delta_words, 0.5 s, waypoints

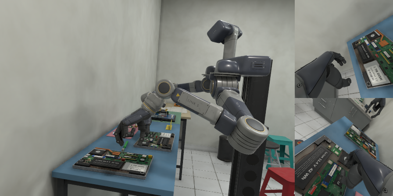R 25 354 1164, 7 99 8, -13 9 -99, 7, tips 17 31 107, 18 63 108, 7 43 74, -10 40 66, -22 39 59. L -46 251 725, 0 100 0, 100 0 2, 52, tips 15 -13 124, 24 -80 125, 7 -80 125, -10 -40 66, -22 -39 60. Base. Camera 404, 1 11 99, 100 -7 0

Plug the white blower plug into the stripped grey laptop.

R down 32 away 1 tipaway 0 open 1t500500500i500500500m500500500r500500500l500500499 L right 0 open 1t500501500r500500500l500499500 B500500500
